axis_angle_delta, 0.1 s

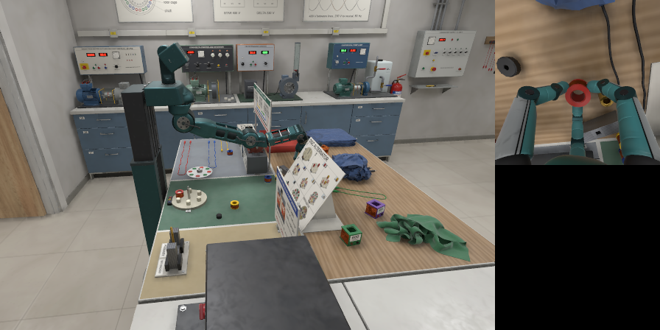R 737 94 45, 11 4 -99, -67 -74 -10, 34, tips 0 -24 152, 23 13 152, -21 12 152. Base. Camera 238 -1368 752, 10 90 -42, 99 -11 -1

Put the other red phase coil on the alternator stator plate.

position: 0.0 0.0 0.0; gripper: 1.9; thumb: 0.0 2.1 -1.0; index: -2.5 -1.4 -1.5; middle: 2.7 -1.6 -1.6
base: 0.0 0.0 0.0
